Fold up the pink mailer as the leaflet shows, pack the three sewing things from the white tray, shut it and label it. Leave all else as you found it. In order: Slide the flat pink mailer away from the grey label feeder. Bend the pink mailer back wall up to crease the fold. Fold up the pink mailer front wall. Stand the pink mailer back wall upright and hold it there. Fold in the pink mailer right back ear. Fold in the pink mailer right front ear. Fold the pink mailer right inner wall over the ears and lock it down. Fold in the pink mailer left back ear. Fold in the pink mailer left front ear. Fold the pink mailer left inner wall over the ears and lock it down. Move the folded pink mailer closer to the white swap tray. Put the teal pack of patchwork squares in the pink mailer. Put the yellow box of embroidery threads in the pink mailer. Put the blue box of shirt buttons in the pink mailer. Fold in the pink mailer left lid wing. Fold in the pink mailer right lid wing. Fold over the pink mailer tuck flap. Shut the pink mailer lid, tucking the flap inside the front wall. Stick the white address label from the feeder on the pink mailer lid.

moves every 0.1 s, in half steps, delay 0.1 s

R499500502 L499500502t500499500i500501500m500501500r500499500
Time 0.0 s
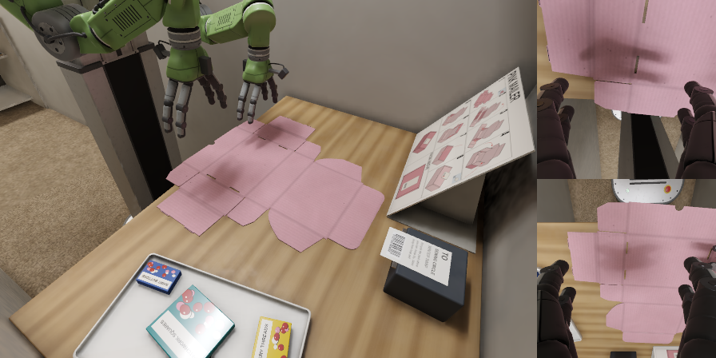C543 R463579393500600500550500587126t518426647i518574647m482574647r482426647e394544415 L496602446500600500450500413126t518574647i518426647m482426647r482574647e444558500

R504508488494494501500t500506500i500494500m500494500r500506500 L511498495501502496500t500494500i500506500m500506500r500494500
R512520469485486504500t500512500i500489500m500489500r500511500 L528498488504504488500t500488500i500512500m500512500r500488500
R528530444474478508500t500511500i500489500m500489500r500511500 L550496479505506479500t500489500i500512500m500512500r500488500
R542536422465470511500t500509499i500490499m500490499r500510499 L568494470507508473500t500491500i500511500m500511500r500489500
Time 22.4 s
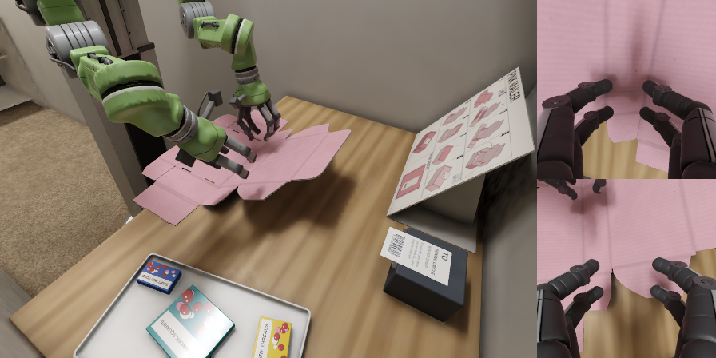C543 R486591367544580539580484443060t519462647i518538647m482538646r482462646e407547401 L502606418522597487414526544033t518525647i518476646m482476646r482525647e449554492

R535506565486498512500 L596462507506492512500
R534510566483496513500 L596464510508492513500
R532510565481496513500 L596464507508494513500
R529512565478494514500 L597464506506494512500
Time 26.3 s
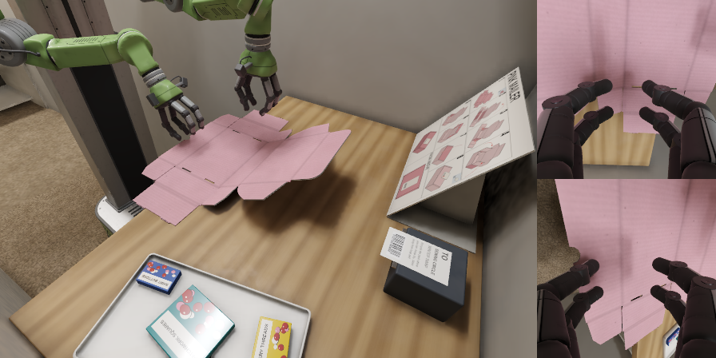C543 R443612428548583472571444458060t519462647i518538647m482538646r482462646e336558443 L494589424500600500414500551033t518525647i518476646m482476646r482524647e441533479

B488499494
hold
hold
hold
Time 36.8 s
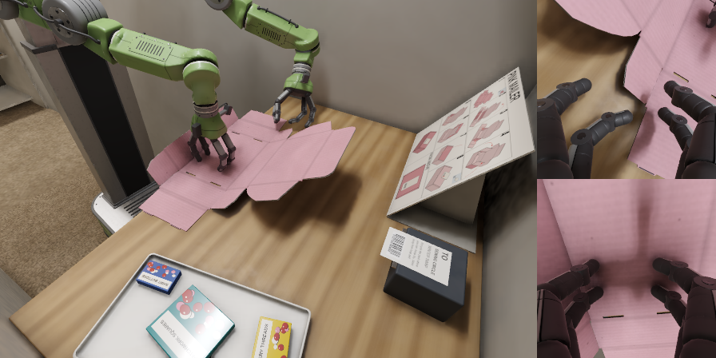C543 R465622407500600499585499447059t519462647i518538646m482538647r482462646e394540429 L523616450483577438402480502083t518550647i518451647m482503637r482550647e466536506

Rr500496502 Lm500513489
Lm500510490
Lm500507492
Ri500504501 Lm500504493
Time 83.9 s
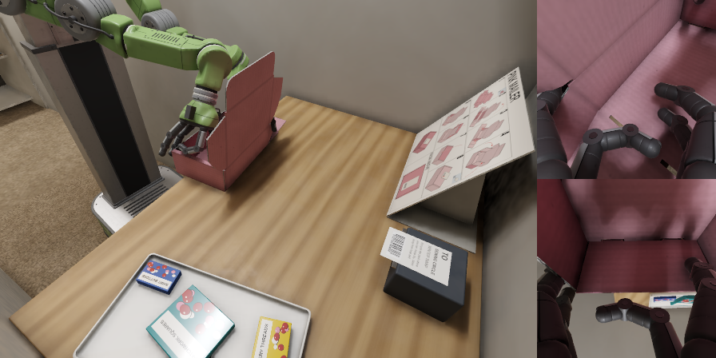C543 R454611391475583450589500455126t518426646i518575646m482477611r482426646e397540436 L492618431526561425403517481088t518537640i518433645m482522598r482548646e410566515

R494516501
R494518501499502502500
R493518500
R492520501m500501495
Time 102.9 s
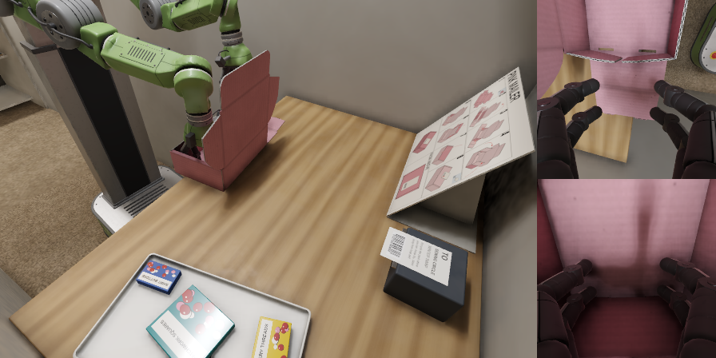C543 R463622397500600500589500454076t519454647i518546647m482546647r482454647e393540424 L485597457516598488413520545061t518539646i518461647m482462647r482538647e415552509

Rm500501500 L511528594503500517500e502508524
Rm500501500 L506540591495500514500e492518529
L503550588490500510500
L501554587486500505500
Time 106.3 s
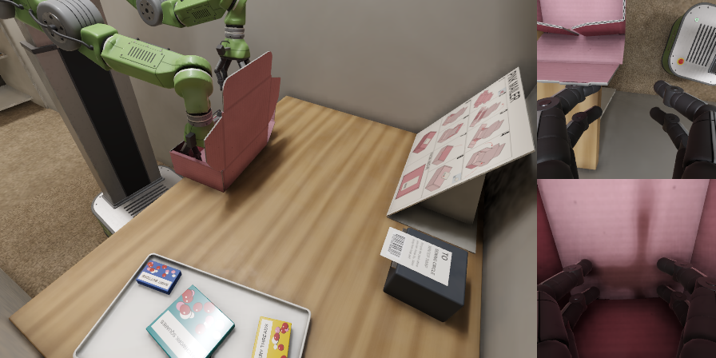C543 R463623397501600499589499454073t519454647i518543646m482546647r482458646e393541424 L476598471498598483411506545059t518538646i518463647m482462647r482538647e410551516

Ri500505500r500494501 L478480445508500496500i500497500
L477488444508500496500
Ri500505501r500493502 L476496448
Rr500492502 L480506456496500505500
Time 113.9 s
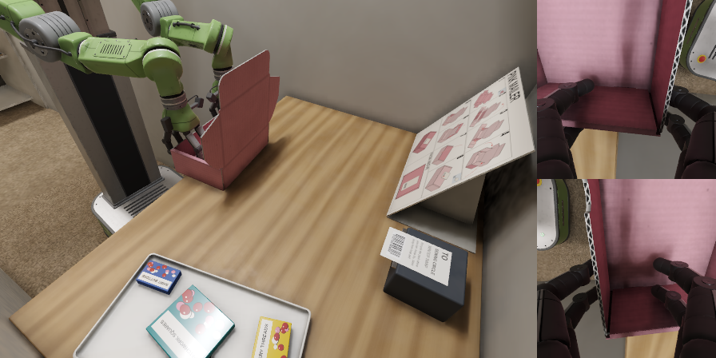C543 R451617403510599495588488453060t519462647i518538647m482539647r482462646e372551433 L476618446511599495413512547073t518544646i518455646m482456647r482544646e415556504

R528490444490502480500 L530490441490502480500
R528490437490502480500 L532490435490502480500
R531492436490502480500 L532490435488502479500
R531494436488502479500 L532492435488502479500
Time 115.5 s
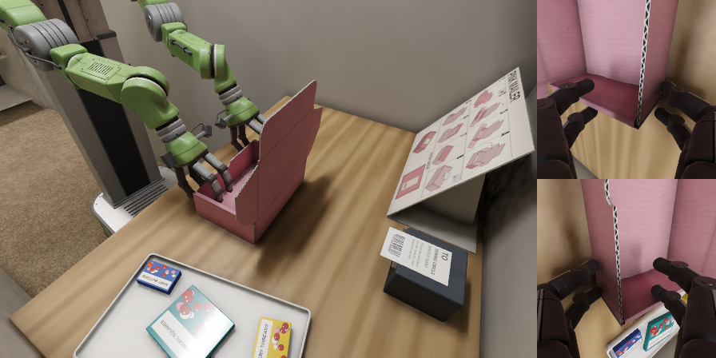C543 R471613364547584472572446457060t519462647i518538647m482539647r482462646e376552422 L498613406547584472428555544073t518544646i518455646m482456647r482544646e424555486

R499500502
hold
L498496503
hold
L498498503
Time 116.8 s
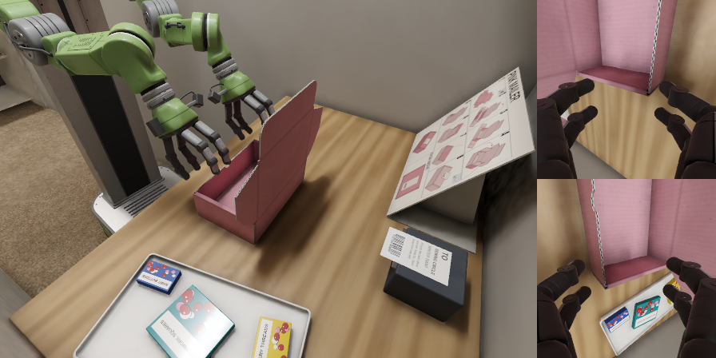C543 R468593366547584472572445458098t519443647i518557647m482557647r482443647e373550423 L495595410546585473428553544073t518544646i518455646m482456647r482544646e422553489

R475492504496478516500t500488500i500514499m500513499r500487499 L475464593515498523500
R468492504493472520500t500494500i500508500m500508500 L474476602515498523500
R464490506494470523500t500498500 L473484599514500522500
R462488505494470523500 L473486589513500519500
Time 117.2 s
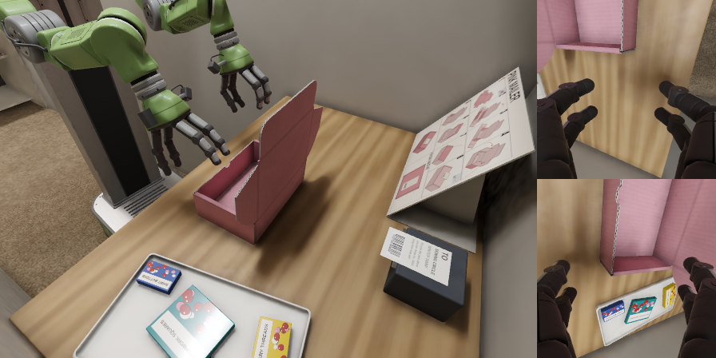C543 R463591367541588477585454473126t519428647i518573646m482573646r482427646e373548423 L490588429532593481421537548073t518544646i518456646m482456647r482544646e420550496

R462490505495468521500 L480490569513500517500
R462492505498468520500 L490494552509500514500
R465492504498468520500 L510490541e514496505
R465492504498468520500 L532482538
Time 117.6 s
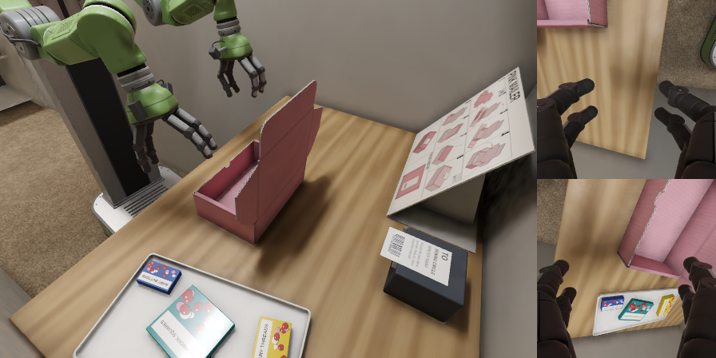C543 R455589368532593482594467496126t519427646i518573647m482573647r482427646e372546422 L486586442522597487418525551073t518544646i518456646m482456647r482544646e419548502

R464492506499466522500 L556470545
R464490506500466520500 L572462557
R464490506502466518500 L576460562
R464492506502466518500 L576460562
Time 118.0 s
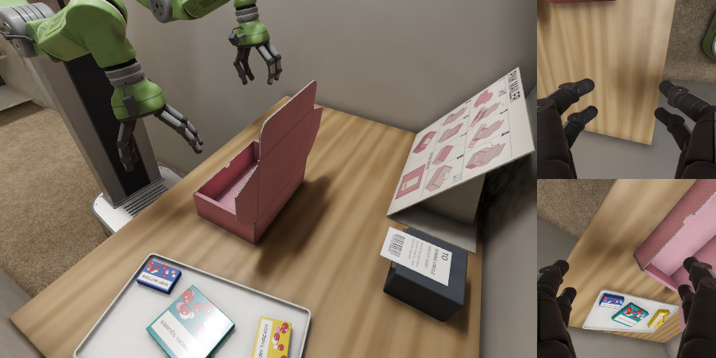C543 R447588369522597488596481520126t519427646i518573647m482573647r482427646e372544420 L499580453521597488417524551073t518544646i518456646m482456647r482544646e425545502

R462492505502466518500 L576460562
R462492505503466517500 L576462562
R462490505506466516500 L571464556
R465492504506468516500 L563466550
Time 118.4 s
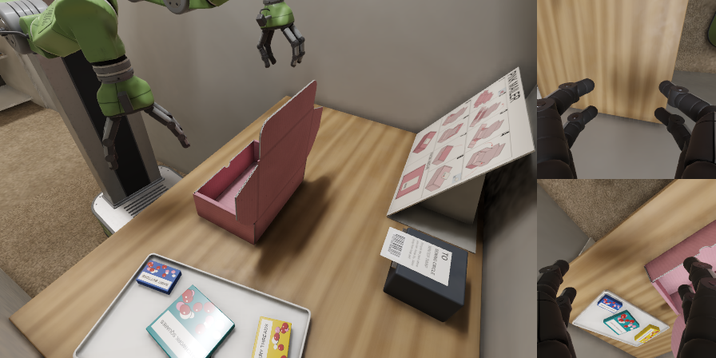C543 R439586370512599493589492544126t519427646i518573647m482573647r482427646e371542419 L516572466521597488417524551073t518544646i518455646m482456647r482544646e436539504

R468490504505470514500 L548474539
R468494504505472514500 L533480529
R473494503505478511500 L514488515
R482496502504484508500
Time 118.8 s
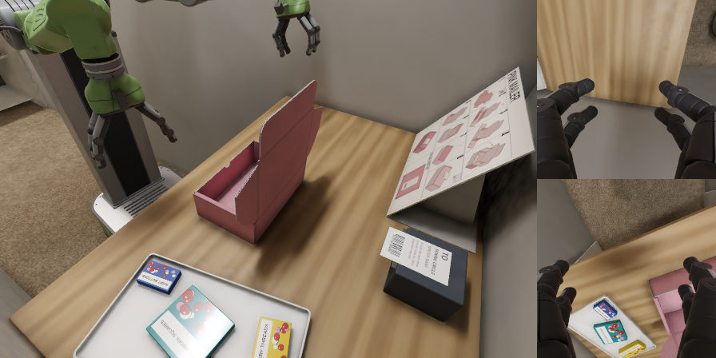C543 R433585371503600499578499562126t519427646i518573647m482573647r482427646e371540418 L526567473521597488417524550073t518544646i518455646m482456647r482544646e444534506

R490496500 L497498500
R494498501
R497498500500500500500
hold
hold
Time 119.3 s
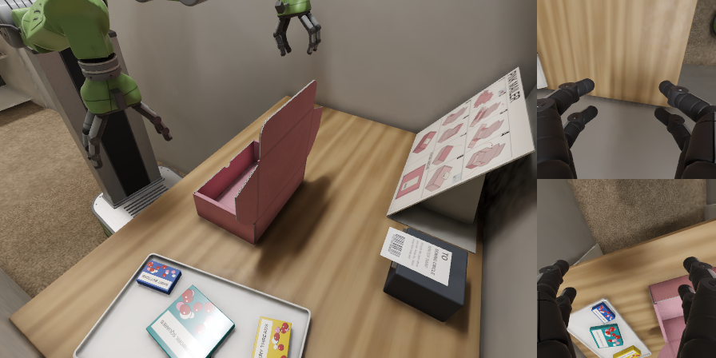C543 R431584371500600500575500566126t519427646i518573647m482573647r482427646e371538418 L526567473521597488417525550073t518544646i518455646m482456647r482544646e444534506

hold
L496498499
R496498502
hold
hold
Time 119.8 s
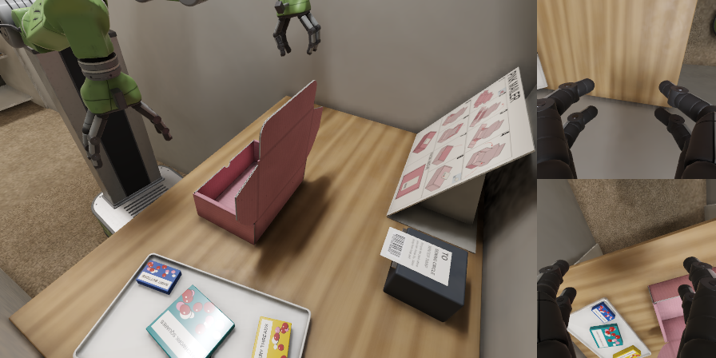C543 R431584371500600500575500566126t519427646i518573647m482573647r482427646e371538418 L526567473521597488417525550073t518544646i518455646m482456647r482544646e444534506

hold
L497498500 B502498501
B507494502
B515487505
B523480508
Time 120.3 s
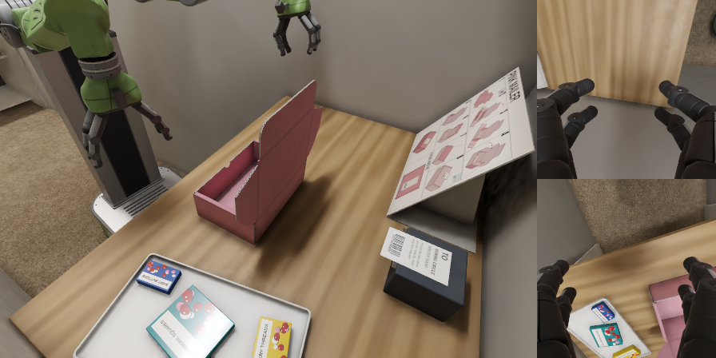C543 R431584370500600500575500567126t519427646i518573647m482573647r482427646e372538416 L526567473521597488417525550073t518544646i518456646m482456647r482544646e445534504

B530473511
B537467512
B543462514
B547459516
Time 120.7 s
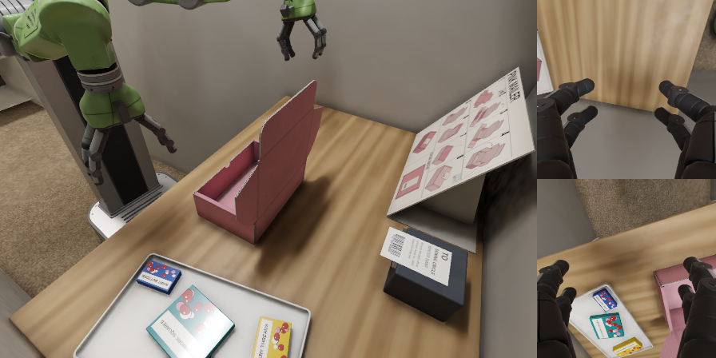C543 R437584356500600500573500569126t519427646i518573647m482573647r482427646e377538401 L529567461522597488416525548073t518544646i518455646m482456647r482544646e447534491

B549457517
B551456517
B552455518
B551455518
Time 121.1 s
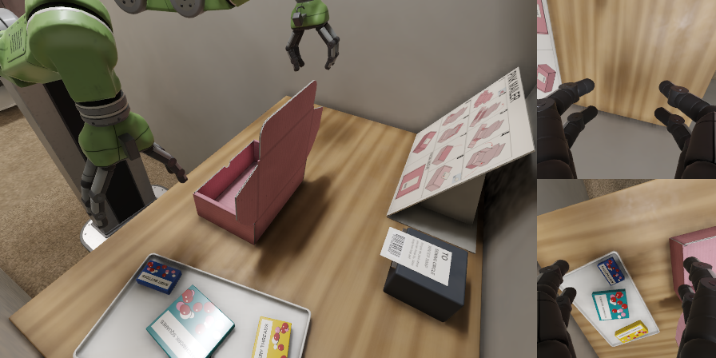C543 R449584333500600500569500572126t519427646i518573647m482573647r482427646e386538375 L535567443522597490413525544073t518544646i518456646m482456647r482544646e451534469

B548457517
B545461515
L495496504 B541464514
B535469512
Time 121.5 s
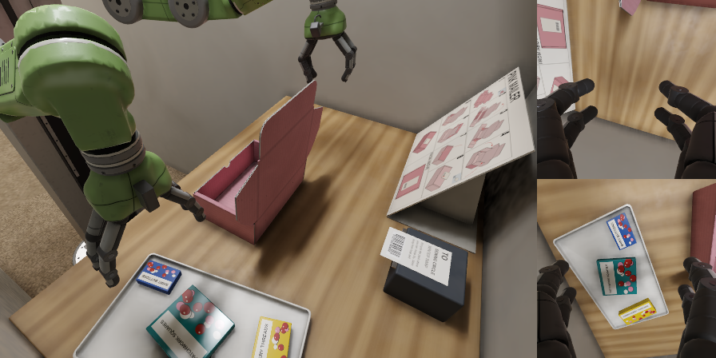C543 R461585311500600500566500576126t519427646i518573647m482573647r482427646e396538350 L542567424523597491411524539073t518544646i518456646m482456647r482544646e457534447

B529475510
B521482507
B513488504
hold
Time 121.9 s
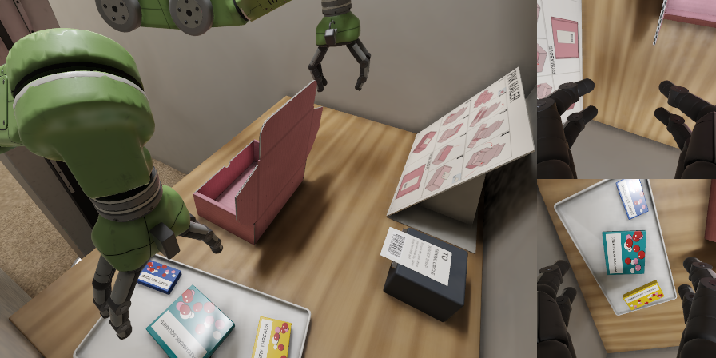C543 R469585297500600501563500577126t519427646i518573647m482573647r482427646e403538335 L547567413523597492410524537073t518544646i518455646m482456647r482544646e461534433

hold
hold
hold
hold
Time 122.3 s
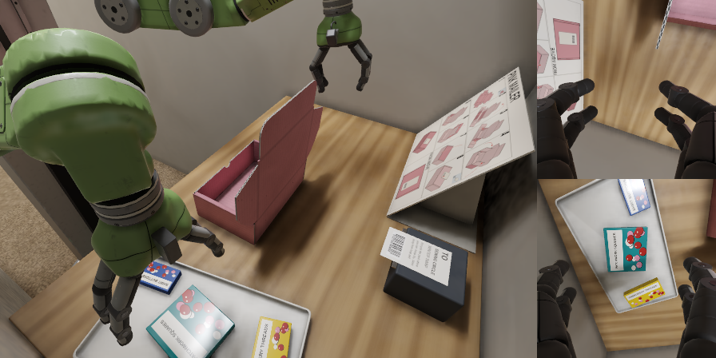C543 R470584297500600500563500578126t519427646i518573647m482573647r482427646e403538333 L547567413523597491410525536073t518544646i518456646m482456647r482544646e461534432

hold
hold
hold
hold
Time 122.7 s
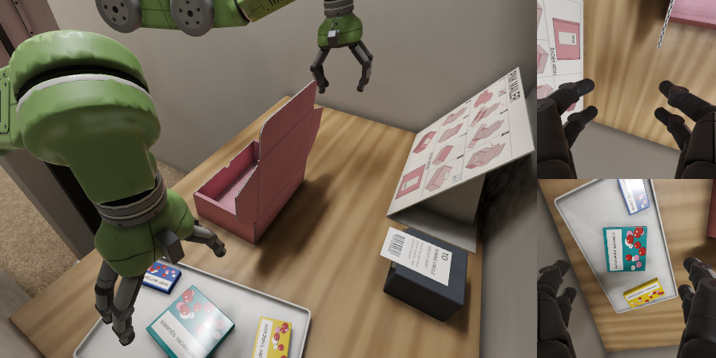C543 R470585296500600500563500578126t519427646i518573647m482573647r482427646e404538333 L547567412523597492410524536073t518544646i518456646m482456647r482544646e461534431

hold
hold
R498504499 L498502499
R498514499e504514498 L498514499e504514498
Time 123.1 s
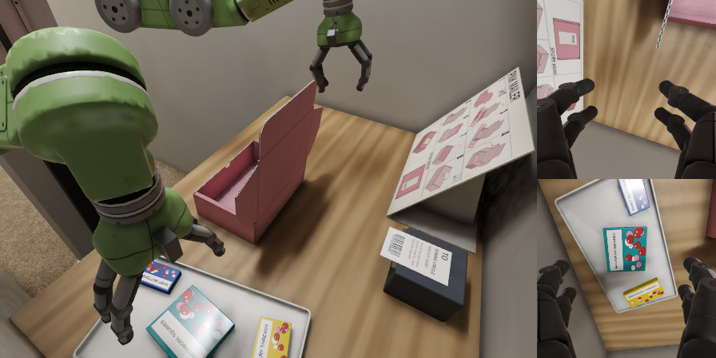C543 R470584297500600500563500578126t519427646i518573647m482573647r482427646e404538333 L547567413523597491410525536073t518544646i518455646m482456647r482544646e461534432

R498528499e503530500 L498528499e503530500
R497542500e503542500 L497542500e501542498
R497552500e501548498 L497552500e500548500
R497552500e501548498 L497552500e501548498
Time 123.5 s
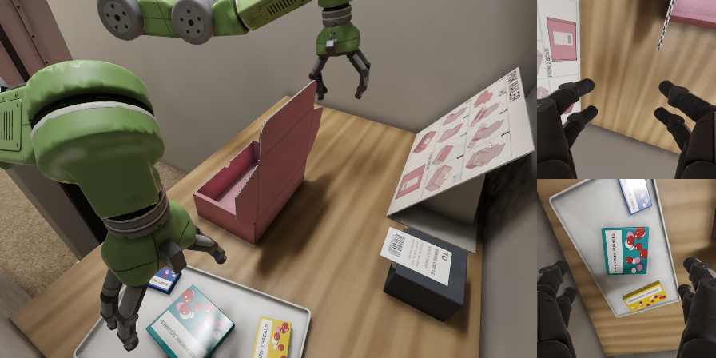C543 R470590296500600500563500578126t519427646i518573647m482573647r482427646e404544333 L547573412523597491410525536073t518544646i518455646m482456647r482544646e461539431

R497544500e503544500 L497542500e503544500
R497540500e503542500 L497538500e503542500
R497540500e503542500 L497540500e503542500
R497542500e503544500 L497542500e503544500
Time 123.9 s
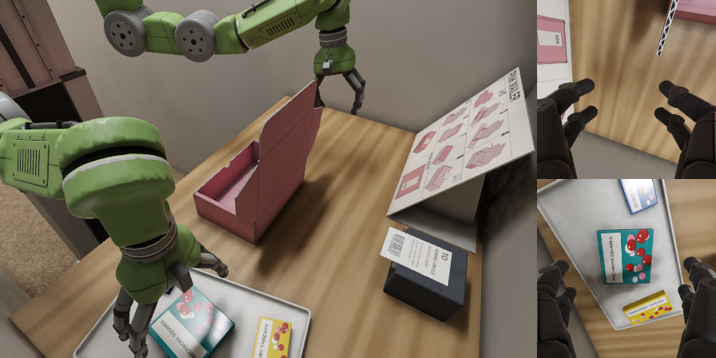C543 R470601296500600500563500578126t519427646i518573647m482573647r482427646e404554333 L547583413523597491410525536073t518544646i518455646m482456647r482544646e461549432

R499542502e503544500 L497542500e503544500
R499536502e504540498 L497536500e504540498
R497524500e504530498 L498522499e504530498
R497508500
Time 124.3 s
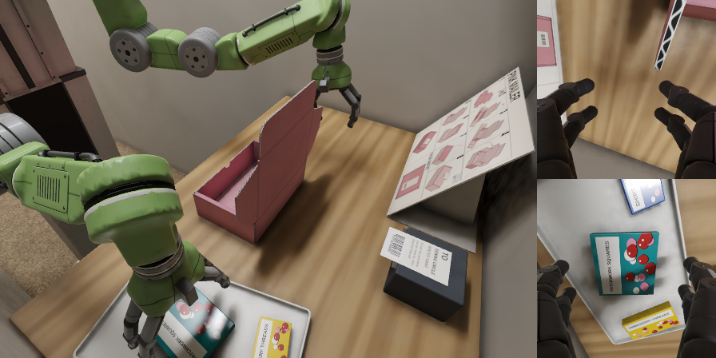C543 R470610296500600500563500578126t519427646i518573647m482573647r482427646e404563333 L547593413523597491410524536073t518544646i518456646m482456647r482544646e461558432

hold
L496498502
hold
L497500500
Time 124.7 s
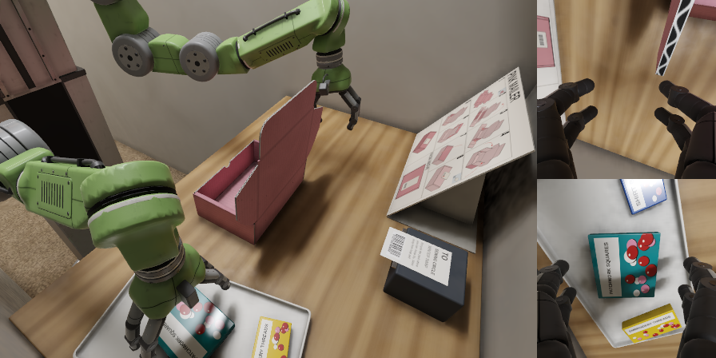C543 R470611296500600500563500578126t519427646i518573647m482573647r482427646e404565333 L547594413523597491410525536073t518544646i518456646m482456647r482544646e461560432

R498506499t500505501i500496500m500497500r500505501
R504524495t500506501i500495500m500495500r500506501
R505540494t500505500r500506500
R504548495t500503500i500496500m500496500r500504500
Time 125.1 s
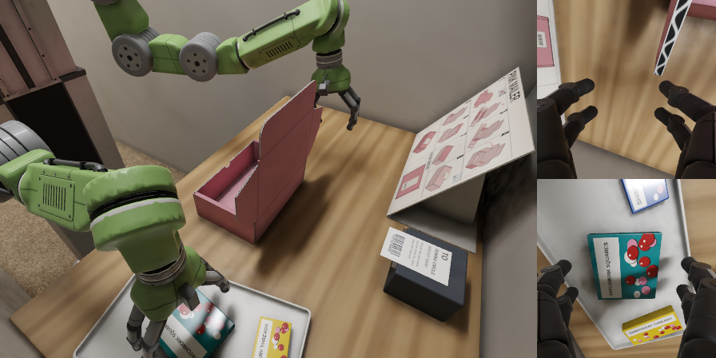C543 R470613296500600500563500578123t519431647i518569647m482570647r482431647e404566333 L547594413523597491410525536073t518544646i518455646m482456647r482544646e461560431

R500542497t500502500i500496500m500496500r500504500
R497524500t500502500i500496500m500496500r500504500
Rt500503500i500496500m500496500r500504500
Ri500496500m500497500r500504500
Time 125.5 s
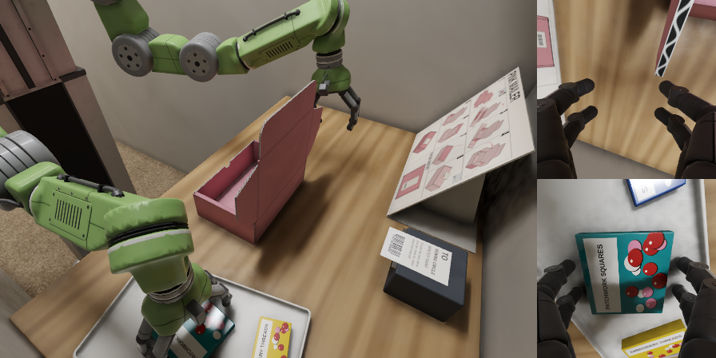C543 R471621295500600500563500578114t519434647i518564647m482565647r482437647e404569332 L547594412523597491410525536073t518544646i518455646m482456647r482544646e461560432

Rt500503500i500496500m500497500r500504500
Rt500503500i500496500m500497500r500504500
Rt500503500i500496500m500497500r500504500
Rt500503500i500496500m500497500r500505500
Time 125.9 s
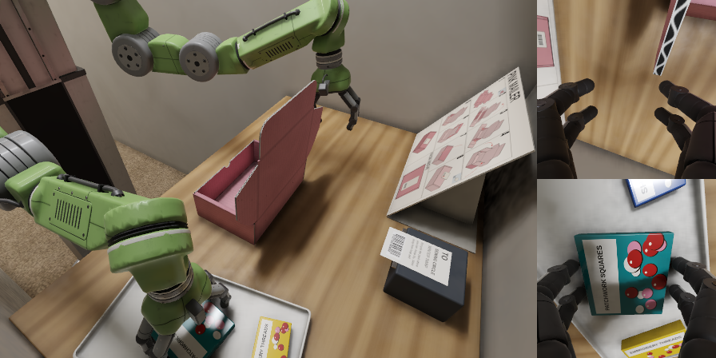C543 R471621295500600500563500578105t519438647i518560647m482561647r482441647e404570332 L547594413523597491410525536073t518544646i518455646m482456647r482544646e461560432

Rt500503500i500496500m500497500r500505500
Rt500503500i500501500m500496500r500499500
R497492500t500503500r500499500
R497472500t500503500m500501500
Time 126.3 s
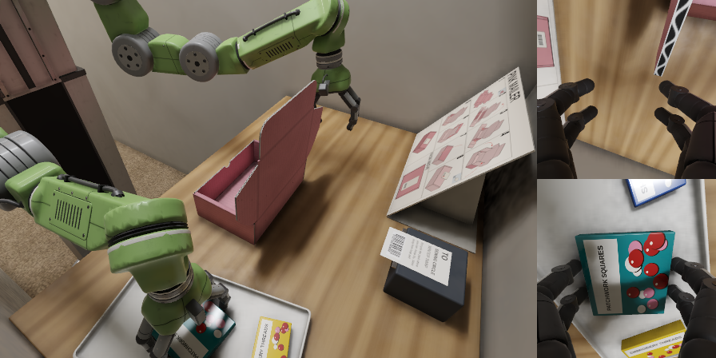C543 R471621295500600500563500578099t519442647i518557647m482558647r482444647e404570332 L547594412523597491410525536073t518544646i518455646m482456647r482544646e461560431

R497454500t500501500i500496500m500497500r500505500
R497446500t500506500i500488501m500489501r500512501
R497452500t500511500i500481500m500481500r500519500
R498472499t500513500i500482500m500481500r500519500
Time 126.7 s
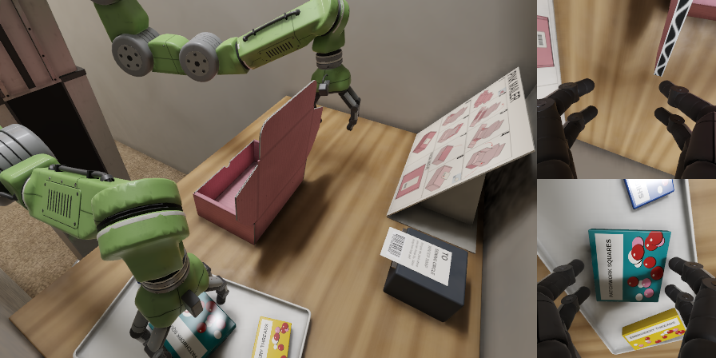C543 R471613295500600500563500578093t519445647i518554647m482554647r482447647e404566332 L547594412523597491410525536073t518544646i518455646m482456647r482544646e461560432

Rt500497499i500502499m500502499r500499499
Rt500496499i500503499m500503499r500498499
R499500502t500498500i500498500m500499500r500502500
R497498500t500506500i500495500m500495500r500505500
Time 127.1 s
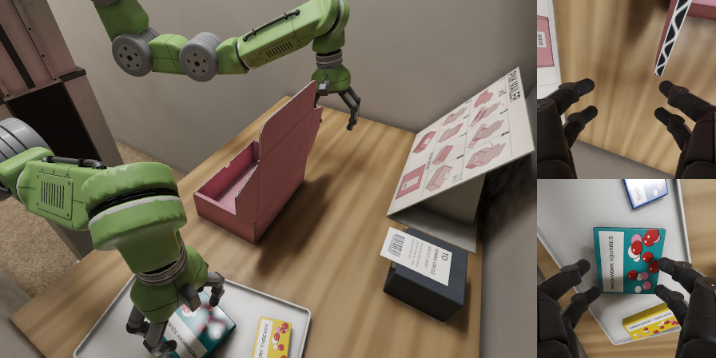C543 R471610295500600500563500578079t519450647i518545647m482544647r482457647e405564332 L547594412523597491410525536073t518544646i518455646m482456647r482544646e461560431

Rt500507500i500495500m500495500r500505500
Ri500495500m500495500r500505500
Rt500505500i500495500m500495500r500505500
Rt500505500i500495500m500495500r500505500
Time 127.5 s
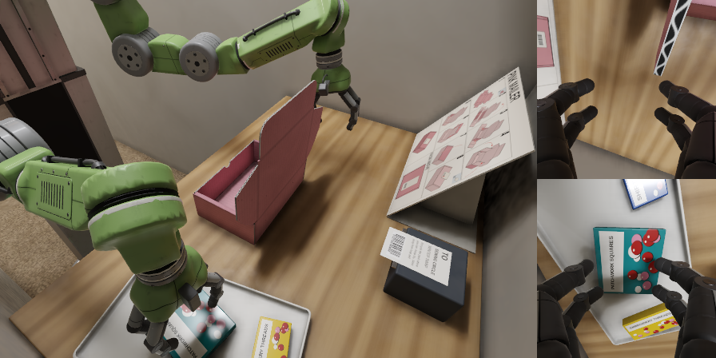C543 R471610295500600500563500578066t519456646i518539647m482539647r482463646e405564332 L547594413523597491410525536073t518544646i518456646m482456647r482544646e461560432

Rt500505500i500495500m500495500r500505500
Rt500505500i500495500m500495500r500505500
Rt500505500i500495500m500495500r500505500
Rt500505500i500494500m500494500r500505500
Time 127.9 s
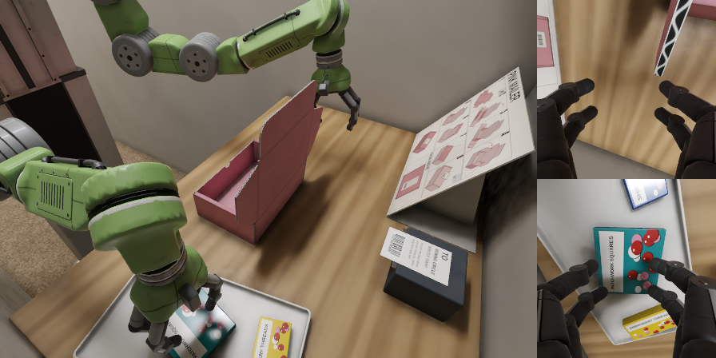C543 R471610295500600500563500578055t519462647i518533647m482533647r482469647e405564332 L547594412523597491410525536073t518544646i518455646m482456647r482544646e461560431

Rt500505500i500494500m500494500r500505500
Rt500505500i500494500m500494500r500505500
Rt500505500i500494500m500494500r500505500
Rt500505500i500494500m500494500r500505500
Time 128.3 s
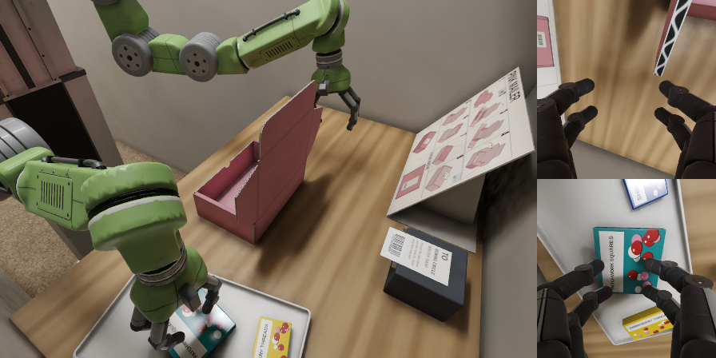C543 R471610295500600500563500578042t519468647i518526647m482527647r482475647e405564332 L547594412523597491410525536073t518544646i518455646m482456647r482544646e461560432

Rt500505500i500494500m500494500r500505500
Rt500505500i500494500m500494500r500505500
Rt500505500i500494500m500494500r500505500
Rt500505500i500494500m500494500r500505500
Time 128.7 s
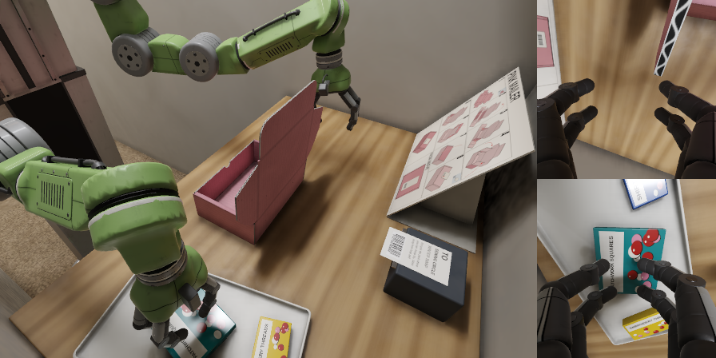C543 R471610295500600500563500578029t519475647i518519647m482520647r482481647e405564332 L547594412523597491410525536073t518544646i518455646m482456647r482544646e461560432

Rt500505500i500494500m500494500r500505500
Rt500505500i500494500m500494500r500505500
Rt500505500i500494500m500494500r500505500
Rt500505500i500494500m500494500r500505500
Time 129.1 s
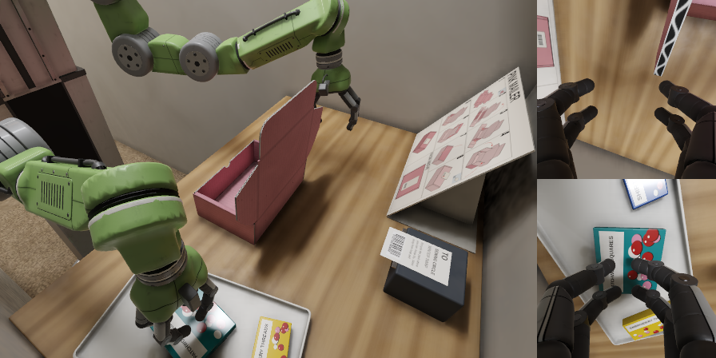C543 R471610295500600500563500578015t519481647i518513647m482513647r482486647e405564332 L547594412523597491410525536073t518544646i518455646m482456647r482544646e461560432

Rt499500500i500507499m500506499r500495500
R499502502500502500500t500493500i500514499m500514499r500488500
R499504504500506500500t500487500i500519500m500519500r500482500
R500504507500506500500t500484500i500520500m500520500r500481500
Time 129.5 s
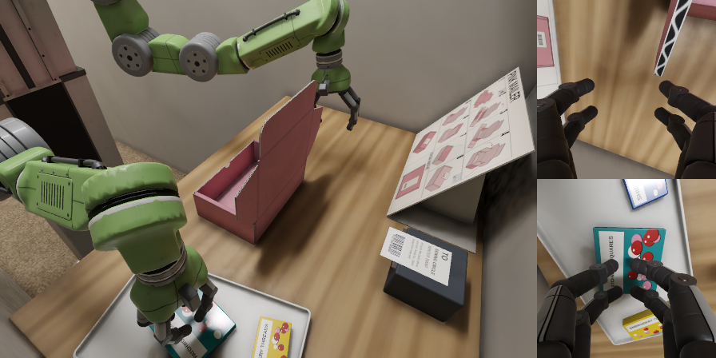C543 R471610295500600500563500577016t518482647i518515646m482514646r482485647e405564332 L547594412523597491410525536073t518544646i518455646m482456647r482544646e461560432

R501504506500506500500t500483500i500519500m500519500r500481500
Rt500482500i500519500m500519500r500481500
R497500500t500482500i500519500m500519500r500481500
Rt500482500i500519500m500519500r500481500
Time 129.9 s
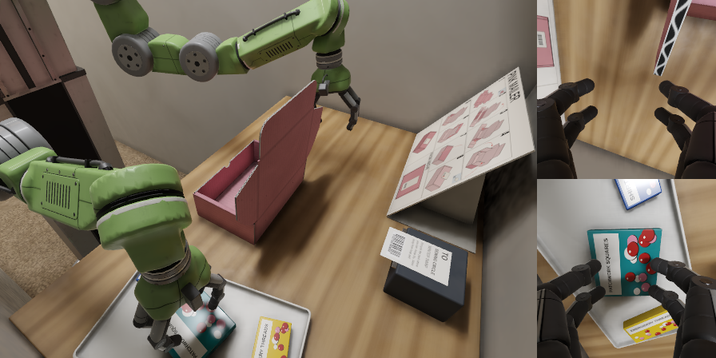C543 R472611296500600500567500575061t518461647i518538647m482538647r482462647e405564332 L547594413523597491410525536073t518544646i518455646m482456647r482544646e461560432

Rt500483500i500518500m500519500r500482500
R497502500t500483500i500518500m500518500r500482500
R497518500t500485500i500518499m500518499r500482499
R497538500
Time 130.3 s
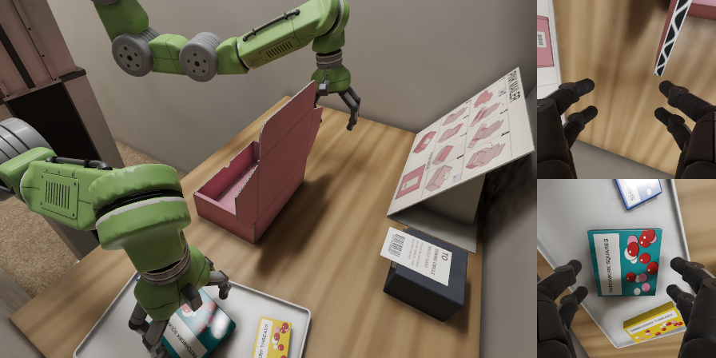C543 R472612296500600500567500575112t518435647i518564647m482564647r482436647e405565332 L547594412523597491410525536073t518544646i518455646m482456647r482544646e461560432

R497546500t500492499
R497544500t500496499
R497528500t500499500
hold
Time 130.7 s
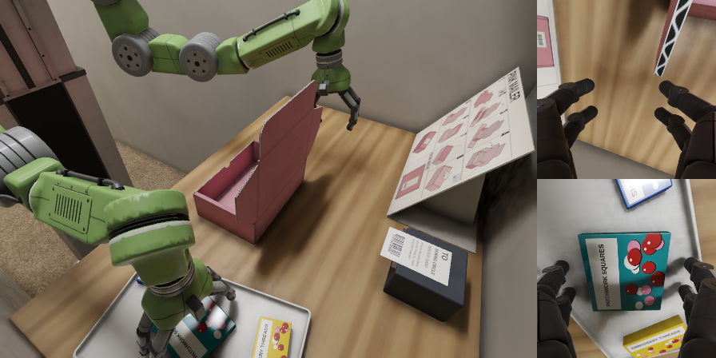C543 R471620296500600500567500575126t518426646i518573646m482573646r482427646e404568333 L547594412523597491410525536073t518544646i518455646m482456647r482544646e461560431

hold
hold
Rt500505500i500494501m500494501r500506501
hold
Rt500504500i500494500m500494500r500505500
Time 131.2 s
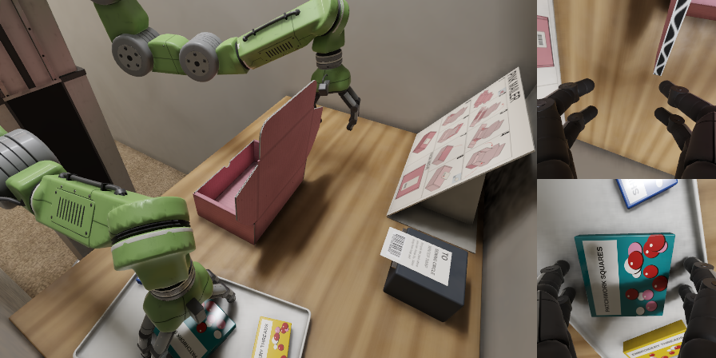C543 R471622296500600500567500575126t518428647i518572646m482572646r482428647e404569333 L547594413523597491410525536073t518544646i518456646m482456647r482544646e461560432

Rt500503500i500496500m500496500r500504500
Rt500503500i500496500m500496500r500504500
Ri500495500m500496500r500504500
Rt500503500m500496500r500504500
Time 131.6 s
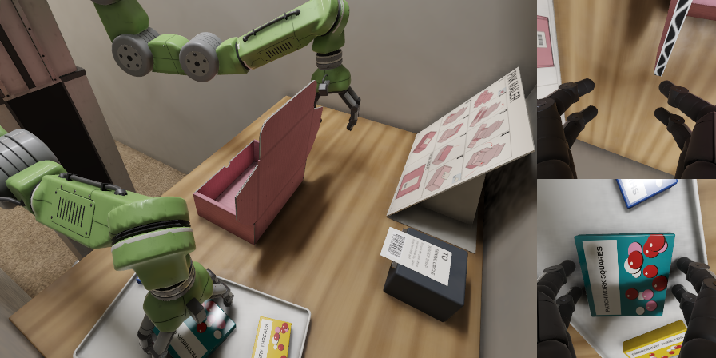C543 R471622296500600500567500575113t518435647i518564647m482564647r482436647e404569333 L547594412523597491410525536073t518544646i518455646m482456647r482544646e461560431

Rt500503500i500496500m500496500r500504500
Rt500503500i500496500m500496500r500504500
Rt500503500i500496500m500496500r500504500
Rt500503500i500496500m500496500r500504500
Rt500504500i500496500m500496500r500504500
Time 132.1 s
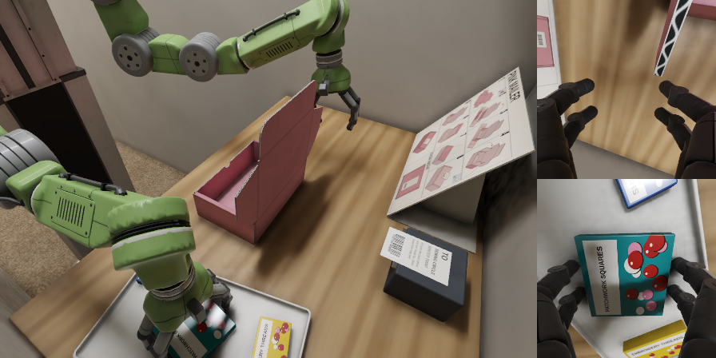C543 R471622296500600500567500575104t518439647i518558647m482559647r482441647e404569333 L547594412523597491410525536073t518544646i518456646m482456647r482544646e461560432

Ri500496500m500496500r500504500
Rt500503500i500501500m500495500r500499500
Rt500504500i500501500m500501500
Ri500493501m500494501r500507501
Rt500508501i500485501m500486501r500515501
